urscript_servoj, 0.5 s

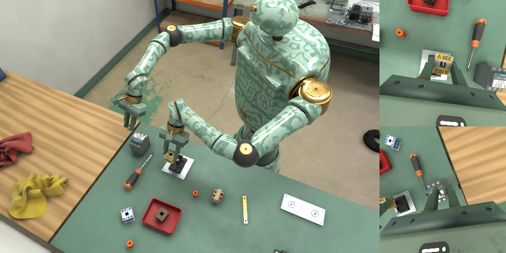R joints 100 20 -99 65 -111 66 -2, 678 -96 159, 41 23 -88, 51 -86 1, 22. L joints 82 15 -81 86 95 -125 -33, 562 86 113, 33 24 -91, 60 -80 0, 40. Torso joints 333. Base. Camera 699 627 1006, -24 -57 -79, -91 42 -2
servoj([1.7409, 0.3564, -1.7268, 1.1383, -1.9311, 1.1595, -0.0264]) # right
rq_move(204) # right
servoj([1.4395, 0.2643, -1.4095, 1.5060, 1.6652, -2.1780, -0.5812]) # left
rq_move(163) # left
set_torso([0.333])
set_base([0.000, 0.000, 0.0000])

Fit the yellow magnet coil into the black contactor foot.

servoj([1.7417, 0.3569, -1.7274, 1.1408, -1.9326, 1.1597, -0.0239]) # right
rq_move(215) # right
servoj([1.4129, 0.2816, -1.4608, 1.5789, 1.6876, -2.1982, -0.4444]) # left
rq_move(186) # left
set_base([0.000, 0.000, -0.0002])
